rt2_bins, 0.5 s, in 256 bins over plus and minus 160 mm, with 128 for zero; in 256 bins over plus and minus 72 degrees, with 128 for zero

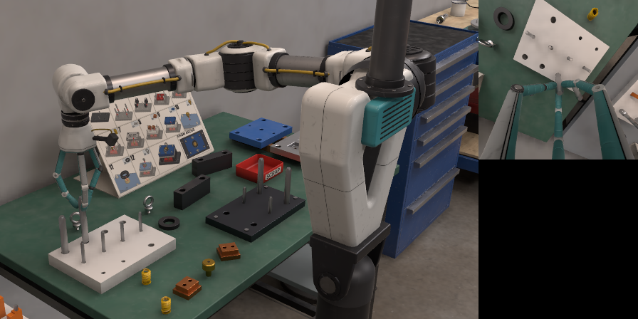R 662 59 983, 0 0 -100, 0 100 0, 11, tips 0 -10 199, 12 7 199, -10 7 199. Base. Camera -440 925 1735, 54 -73 -42, -79 -61 3

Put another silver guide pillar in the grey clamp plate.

0 97 83 173 128 128 128 255 128 131 126 123 125 125 133 125 125 128 128 128
